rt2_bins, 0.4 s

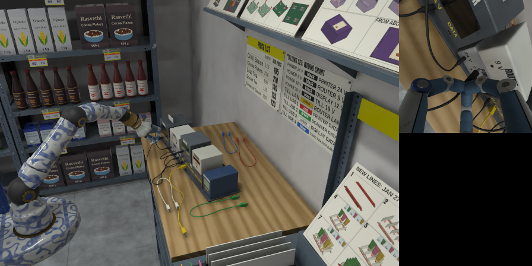R 703 299 958, 68 0 -73, 37 -87 34, 0, tips 0 -9 134, 5 3 131, -7 6 134. Base. Camera 261 -1183 1790, 38 80 -46, 90 -43 -2

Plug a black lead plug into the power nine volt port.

0 135 109 80 128 128 128 255 128 127 129 130 129 130 126 129 130 128 128 128
